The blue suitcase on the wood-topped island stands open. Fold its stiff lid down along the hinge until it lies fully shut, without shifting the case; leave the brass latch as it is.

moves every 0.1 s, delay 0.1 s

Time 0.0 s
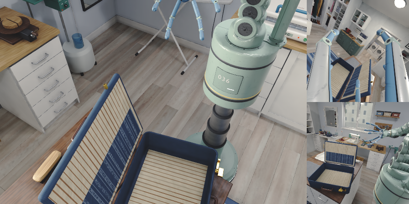C549 R523609433490514401407535514182t500400692i595469692m559581692r441581692l405469692e565559520

hold
R496501500t500506500i494502500m497495500r503495500l506502500
R489503499501501499500t500512500i489504500m493491500r507491500l511504500
R480505498503502498500t500511500i489504500m493491500r507491500l511504500
R472507498504503498500t500509500i490503500m494491500r506491500l510503500
R464510498504504498500t500506500i490503500m494491500r506491500l510503500
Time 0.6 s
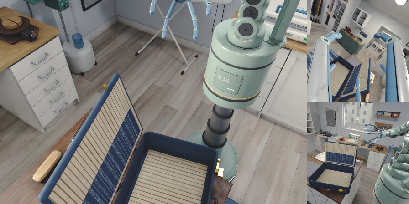C549 R516611433489517402408536517161t500413692i582473692m551570692r449570692l418473692e559560518

R457512497505504497500t500505500i490503500m494491500r506491500l510503500
R452512495506505497500t500505500i490503500m494491500r506491500l510503500
R450513493506506497500t500507500i490503500m494491500r506491500l510503500
R449513492506506497500t500508500i489503500m494491500r506491500l511503500
R449512492506507497500t500509500i489503500m493491500r507491500l511503500
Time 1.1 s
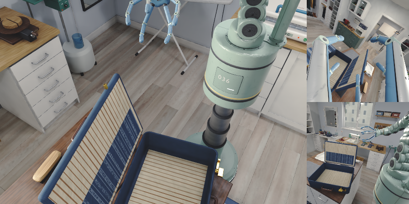C549 R491618430484528405412539527131t500424692i566479692m541556692r459556692l434479692e542562512

R450512489506507497500t500509500i489503500m493491500r507491500l511503500
R451511487506507497500t500509500i489504500m493491500r507491500l511504500e470504474
R449511486506507497500t500509500i489504500m493491500r507491500l511504500e470505472
R450512484506507497500t500509500i489504500m493491500r507491500l511504500
R451512482506507497500t500510500i489504500m493490500r507490500l511504500
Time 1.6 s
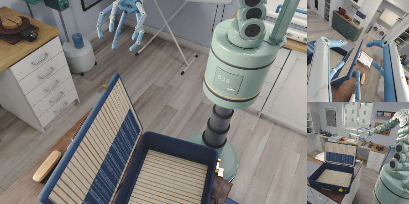C549 R464625423478540411417541539098t500438692i549484692m530542692r470542692l451484692e525565499

R452514481506506497500t500510500i495502500m497496500r503496500l505502500
R454517480505506497500t500510500i496501500m497496500r503496500l504501500
R455521480505506497500t500512500
R457523481505506498500t500505499i489503498m493491498r507491498l511503498
R459527481504506499500t500517496i473509493m483477493r517477493l527509493
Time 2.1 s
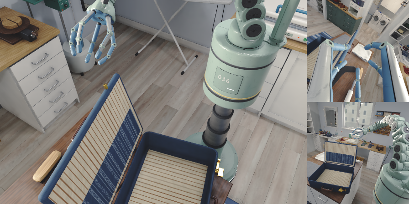C549 R441635412475551418423541549073t500455692i540487691m525534691r476534691l460487691e508575485

R462533482504505500500t500502500i499500500m500499500r500499500l501500500
R466537483504505500500i510497502m506508502r494508502l490497502
R472538484503504500500
R480538485502503500500
R489535486501503500500
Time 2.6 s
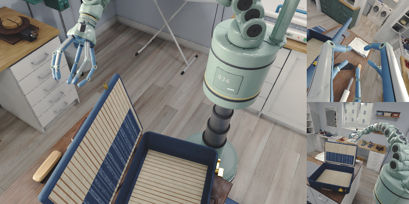C549 R425654403471557423427539556073t500457692i541487691m525534691r475534691l459487691e496593477

R497531486500503499500
R505525486
R511520487500501498500
R515513487500501497500
R518510487500500495500
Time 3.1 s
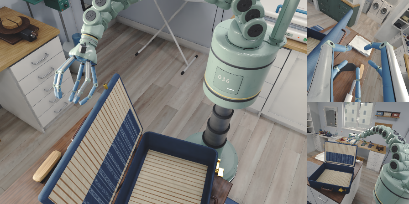C549 R428666396471557423430542557073t500457692i541487691m525534691r475534691l459487691e495598471

R519504487499500491500
R518498487498500487500
R517494488498499484500
R517491489498499482500
R520492489499499481500
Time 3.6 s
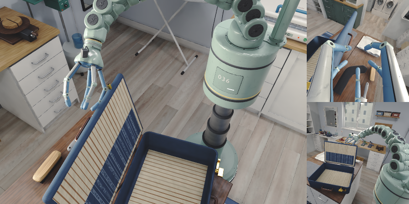C549 R438665389486560422441559556073t500457692i541487691m525534691r475534691l459487691e495598468

R522493488499499482500
R525495487498499483500
R525494487498499484500
R524495488498499485500
R523496489498498486500l498499500
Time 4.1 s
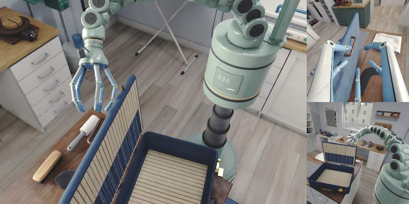C549 R452662383505560420461575554073t500457692i541487691m525534691r475534691l460487691e493600465

R519497490498498488500
R516497491499499490500
R512498493499499493500l498499500
R508499495499499495500
R505500497499499496500
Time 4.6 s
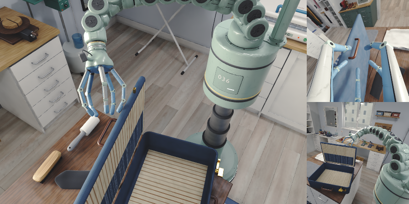C549 R460661379517557419472581551073t500457692i541487691m525534691r475534691l459487691e493602463

Rl498499500
hold
hold
Rt500501500i499500500m500499500r500499500
R503502496t500505500i495502500m497496500r503496500l504501500
R506503492500500499500
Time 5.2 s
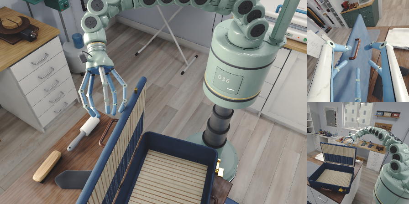C549 R461661378518556419474582551071t500458692i540487692m524534692r476534692l460487691e492603463

R507503486500500497500t500505500i495502500m497496500r503496500l504501500e501506494
R506502483500500497500t500505500i495502500m497496500r503496500l504501501
R506503481499499497500t500505500i495502500m497496500r503496500l504501501
R507503480499499498500t500505500i495502500m497496500r503496500l504501500
R506505481499498499500t500505500i495502500m497496500r503496500l505502500
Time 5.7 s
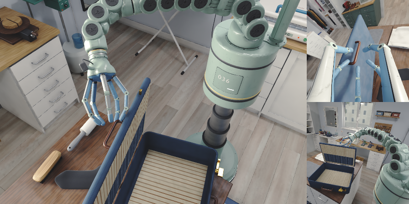C549 R465662369522555419477583550054t500467692i532490691m520527691r480527691l468490692e492608458

R506507484499498500500t500505500i495502500m497496500r503496500l505502500
R506509487499498501500t500505500i495502500m497496500r503496500l504501500
R507506489499497503500t500505500i495502500m497496500r503496500l505502500
R508504493500496503500t500505500i495502500m497496500r503496500l505501500
R508504496501496502500t500505500i495502500m497496500r503496500l504501500
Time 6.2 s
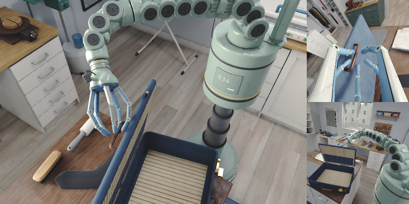C549 R469666363525554420472583548038t500475692i524492691m515521691r485521691l476492691e492612453

R509503497502497501500t500505500i495502500m497496500r503496500l504501500
R509502496503497501500t500505500i495502500m497496500r503496500l504501500
R510502496503497500500t500501500i495502500m497496500r503496500l504501500
R510503495504497500500t500500499i495502500m497496500r503496500l504501500
R510503496504497500500i495502500m497496500r503496500l504501500
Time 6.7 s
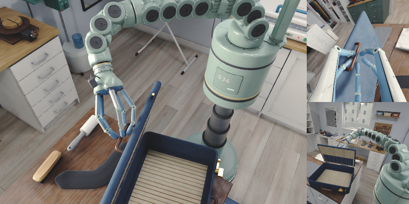C549 R474667362529558424469581550028t500476692i516495692m511515691r489515691l481494692e493611450

R511502495504497500500i495502500m497496500r503496500l500500499
R512502494505497500500t500501500i495502500m497496500r503496500l499500500
R512502494505496500500i495502500m497496500r503496500
R512502494505496501500i495502500m497496500r503496500
R512502494505496501500i495502500m497496500r503496500
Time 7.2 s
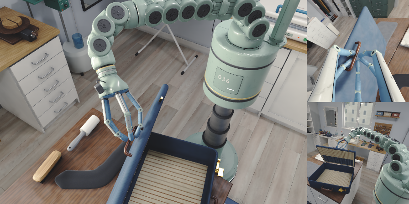C549 R481668359534564431465576554018t500476692i509497692m506509692r494509692l480494692e495610445

R512501493504498501500t500501500i495502500m497496500r503496500
R513501491503500501500i495502500m496495500r503496500
R518501491502501503500m496494499r504495499
R525505491502501504500t500506498i492503496m495493496r505494496l508502497e526469491
R531508490503502506500t500514495i482506490m488484490r511485491l518506493e533467486
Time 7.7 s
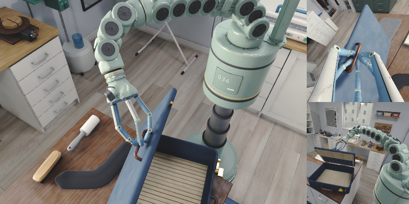C549 R490669355532569435461572557012t500478691i506498693m505507693r496505692l481494692e502601439

R536512490504502507500t500520492i472509484m482476484r516478485l527509488e542469481
R541516488504502509500t500517494m483477486r515480488l524508490
R544520487504501509500t500517493i471509484m482475484r516479486l523508489
R543524487504501509500l522507490
R542526487504501509500
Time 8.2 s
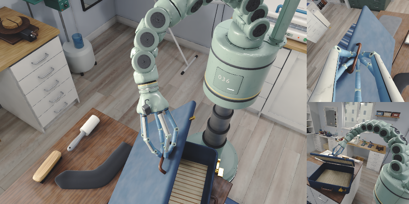C549 R510679349518576438453562563007t500482690i505498692m504506692r498502690l487496690e527589426

R541530488504501510500
R540532488504501510500
R537535489504501509500i471510484l520506491
R535537489504501509500e544517472
R533540490504501509500
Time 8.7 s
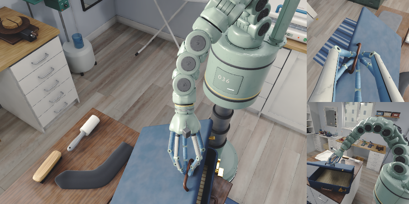C549 R528697343502582442445549568006t500482690i505498692m504506692r499502690l488496690e551592411

R530541491504501509500
R526541492503501508500i471510483l519505491e539532479
R522539493503500508500i471511483l519505491
R518536495502500508500t501518493i471509484l520505491
R516534495502500507500t501518493l519504491
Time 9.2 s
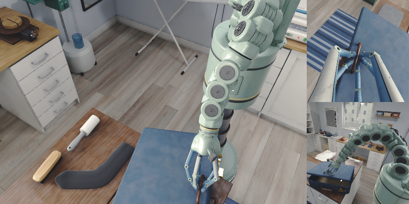C549 R538716340489584447440536571006t500482690i505498692m504506692r499502690l489496690e567605403

R513530496501500505500l519504491
R510525497501500504500t501518493l518504492
R508520498500500503500l519504491e506518500
R508518498500499503500l519503491
R506513498500499502500t501519492l518503491
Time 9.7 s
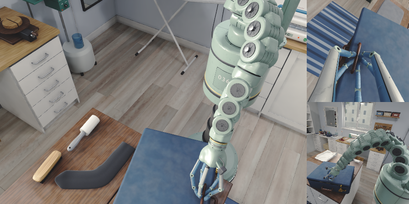C549 R542732339479584450436527572006t500482690i505498692m504506692r499502690l490497690e576621401

R505508499t501519492l518502491
R505506499500500500500t501518493l517502493
R504504498t501516494l519506491
hold
hold
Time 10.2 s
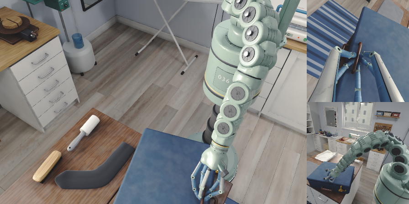C549 R543733339477584450436525572004t500485689i505498692m504506692r499501689l493498688e576623402

Rt500512496i477508489m486481489r511485491l514504494
Rt500504499i492503497m495493497r504495498l505502498
Rt500499500i501500500m500501500r500501500l499500500
Rm501501500r499501500l499500500
Rt500498499i501500499m501501499r499502499l499500499
Rt500498499i501500499r498502499l499500499
Rt500494500i506498499m503504499r495506500l495498500
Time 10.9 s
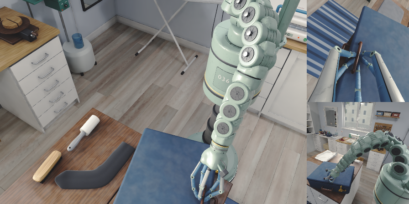C549 R543734339477584450436525572009t500482690i508497692m507509692r498502689l489497689e576623402

Rt500487501i518494499m509513499r488517502l488496502
Rt500488502i525492500m510513500r487518503l487496503
Ri524492500m507510500l488496503
Rt500499501i513496500r491512503l489496503
Rt500502500i499500500r491512503l489496503
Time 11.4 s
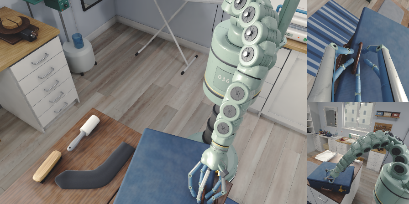C549 R543733339477584450436526572039t500469691i533489691m516522692r489515689l480494690e576623402

R502502500t500503500i493502500r490513503l488496503
R501499502i493502501r490514504l487496503
R501496505r489515504l487496503
R501490508i498501500r490514504l489496503
R503483508e514482496
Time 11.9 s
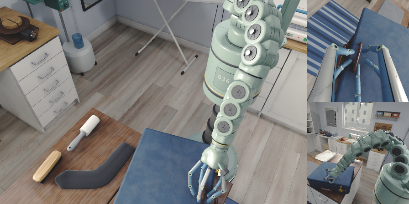C549 R543732341478584450436526572044t500472691i528491692m517523692r483523691l470490692e579621402

R506474510r495507502l501500500e518473496
R508466513r504495499l507502498
R508460514r506491498
R508458515l505502499
R509459513r503495499
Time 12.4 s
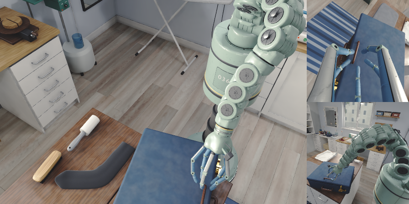C549 R546715348478583449436526572047t500472691i527491691m517523692r481526692l471491692e588603403

R509462513e508462514
R507468511
R505476508
R503484504
R502491503
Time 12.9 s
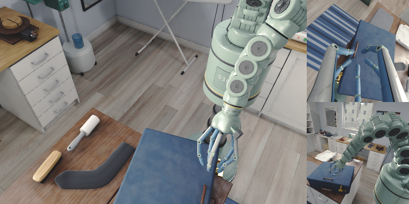C549 R549698353478583449436526572044t500472691i527491691m517523692r483523691l473491692e591589410

R502496502
hold
hold
hold
hold
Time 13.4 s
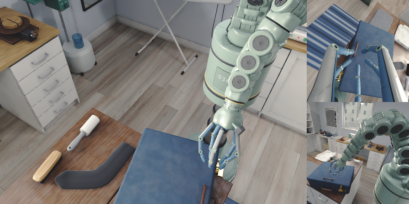C549 R549697354478584450436526572044t500472691i527491691m517523692r483523691l473491692e591587410

hold
hold
hold
hold
hold
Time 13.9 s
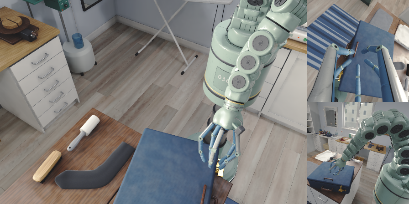C549 R549697354478584450436526572044t500472691i527491691m517523692r483523691l473491692e591587410

done
